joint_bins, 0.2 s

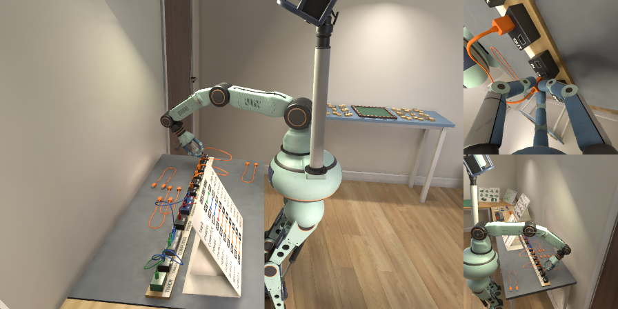R joints 18 74 47 -9 93 47, 469 -202 72, -65 3 -76, 35 -88 -33, 8, tips 0 -17 146, 3 2 144, -13 8 146. Torso joints 313. Base. Camera 171 1476 843, 7 -91 -41, -99 -9 4

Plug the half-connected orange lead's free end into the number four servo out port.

128 129 128 128 127 128 0 128 128 128 128 128 128 128 128 128 128 128 128 128
